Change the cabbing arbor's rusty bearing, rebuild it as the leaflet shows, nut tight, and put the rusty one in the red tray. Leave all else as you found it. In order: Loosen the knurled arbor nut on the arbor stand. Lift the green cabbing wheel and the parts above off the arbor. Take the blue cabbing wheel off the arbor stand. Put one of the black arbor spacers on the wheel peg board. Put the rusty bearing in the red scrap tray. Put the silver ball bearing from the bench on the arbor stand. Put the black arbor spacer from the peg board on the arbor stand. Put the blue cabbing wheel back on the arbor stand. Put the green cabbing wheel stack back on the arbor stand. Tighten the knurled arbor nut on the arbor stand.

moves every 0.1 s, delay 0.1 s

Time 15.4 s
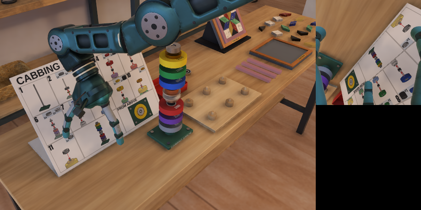C538 R459638400500600500423500564148t500416653i573542653m427542653e502556387

hold
B495500500
B482500500
B466500500
B456500500
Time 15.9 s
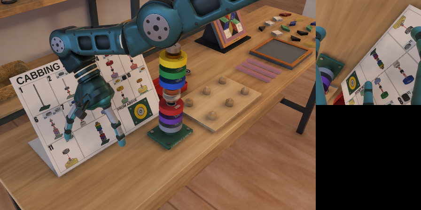C538 R461638398501600500423501564148t500416653i573542653m427542653e504556385

B456500500
B466500500
hold
hold
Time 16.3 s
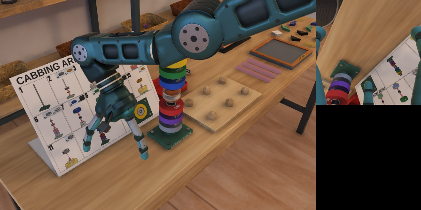C538 R476636386499600501423499564148t500416653i573542653m427542653e516556375

hold
hold
hold
hold
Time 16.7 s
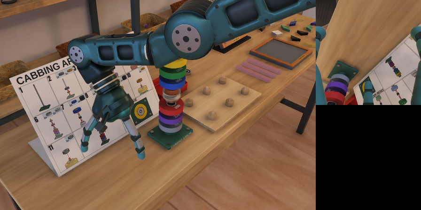C538 R473638389500600500423501564148t500416653i573542653m427542653e517556374

hold
hold
hold
hold
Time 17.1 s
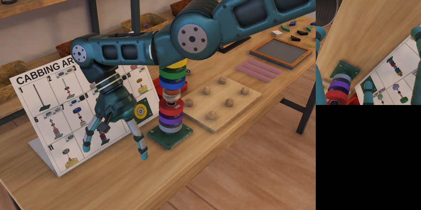C538 R474637387500600500423500564148t500416653i573542653m427542653e517556374

hold
R501497503504505499500t500505500i495497500m505497500
R500495508508511498500t500511500i491495500m509495500
R494492516513518499500t500511500i490494500m510494500
